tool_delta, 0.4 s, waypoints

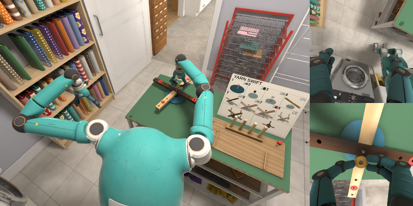R 132 849 906, -2 100 2, -90 -2 44, 23, tips 0 -22 130, 12 18 131, -12 18 131. L -452 745 656, 0 100 0, 98 0 -20, 126, tips 0 75 145, 12 -74 147, -12 -74 147. Base. Camera 955, -4 75 66, 100 5 0

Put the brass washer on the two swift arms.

R496504507500499500485t500509495i500492497m500493496 L500500500500500500500 B500500500
